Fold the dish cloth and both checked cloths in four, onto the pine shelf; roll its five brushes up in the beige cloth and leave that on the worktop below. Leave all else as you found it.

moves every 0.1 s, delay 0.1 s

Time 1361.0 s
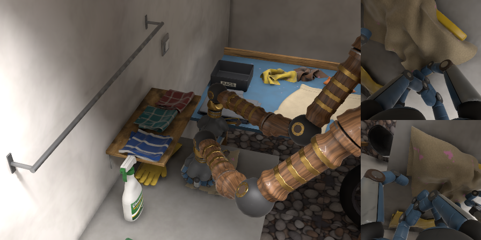C536 R529817625490599489438485423060t500446664i475500613m500525679r514500653e607737556 L517823581495597524595512470030t500512666i475500613m500463679r515500652e551727468

Lt500489499
hold
Lt500494499
Rt500500501 Lt500497500
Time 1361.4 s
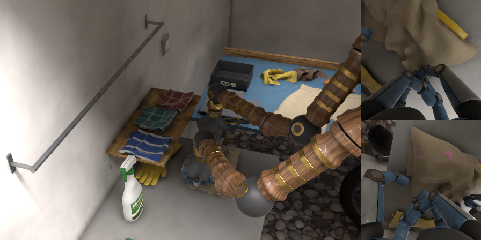C536 R529817625490599489438485423060t500446664i475500613m500525679r514500653e607737556 L517823581495597524595513470015t500501668i475500613m500467680r515499652e551727468

Lt500498501r502501498
hold
Rt500499501 Lt500499501
Lt500500501
Lt500501502
hold
Rt500500501
Lt500501501
Rt500499501
Rt500499501
Rt500499501
hold
Rt500499502
Lt500499500
Rt500499502 L501499500500500500500
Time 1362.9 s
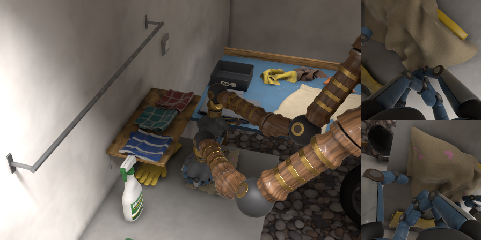C536 R529817625490599489438485423062t500444669i475500613m500525679r514500653e607737556 L517823581495597524595513470016t500502673i475500613m500467680r515500651e551727468

Rt500498502 L502498500500500499500
L503496499499500498500
Rt500498502 L502496499499500498500m500501500
Rt500498502
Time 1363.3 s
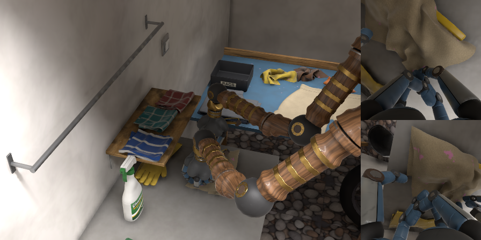C536 R529817625490599489438485423064t500442671i475500613m500525679r514500653e607737556 L517822581496597523595511470013t500501673i475500613m500469680r515500651e551727468

Rt500498502
Rt500498502
Rt500497502 Lt500502501m500494500
Rt500497502 Lt500511503m500494499
Rt500496502 Lm500494499
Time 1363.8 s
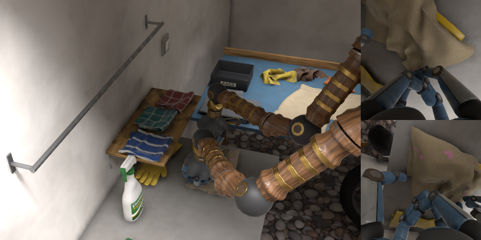C536 R529817625490599489438485423067t500439674i475500613m500525679r514500653e607737556 L517822581497597523595510470013t500501673i475500613m500469680r515500651e551727468

Rt500496502 Lt500511503
Rt500496502 Lt500511503
Rt500495502 Lt500511502
Rt500495502 Lt500511502
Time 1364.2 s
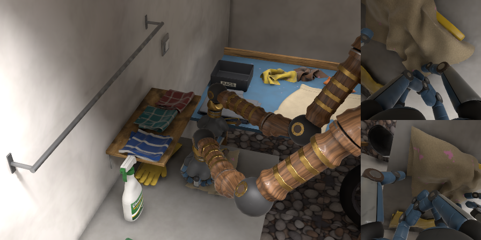C536 R529817625490599489438485423072t500434677i475500613m500525679r514500653e607737556 L517822581497597523595510470032t500515677i475500613m500463679r515500651e551727468

Rt500496501 Lt500511501
Lt500511501
Lt500511501
Lt500511500
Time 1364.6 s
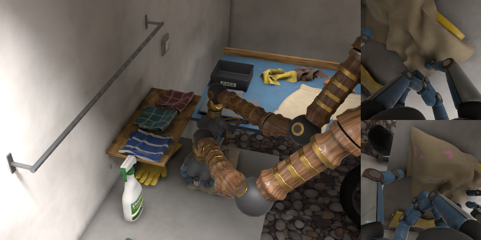C536 R529817625490599489438485423077t500429679i475500613m500525679r514500653e607737556 L517821581497597523595510470044t500527678i475500613m500463679r515500651e551727468

Lt500511500
Lt500510500
Lt500507499
Lt500499497
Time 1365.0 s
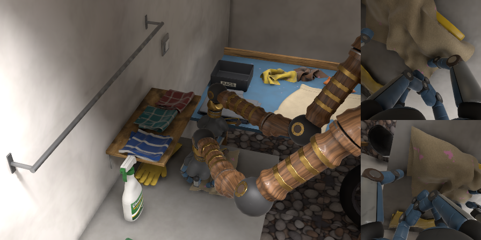C536 R529817625490599489438485423078t500428679i475500613m500525679r514500653e607737556 L517821581497597523595510470055t500538677i475500613m500463679r515500651e551727468

Lt500489495
Lt500484495
Lt500490498
Lt500496497
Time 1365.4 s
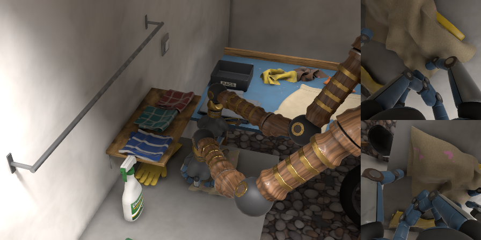C536 R529817625490599489438485423078t500428679i475500613m500525679r514500653e607737556 L517822581497597523595510470047t500530672i475500613m500463679r515500651e551727468

Lt500502499
Lt500503499
R502497500 L502497499499499500500t500501499
R503493501499501499500 L502493499498497499500t500499498
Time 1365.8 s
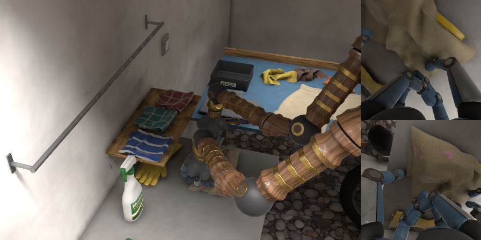C536 R529817625490599489438485423078t500428679i475500613m500525679r514500653e607737556 L517822581497597523595510470045t500527670i475500613m500463679r515500651e551727468

R505490501499503499500 L502490500497495498500
R506488502500504500500 L502488499496493498500t500498498
R507487504500504500500 L502488499495492498500t500498498
R508488505500505499500 L502490499496491498500t500498498
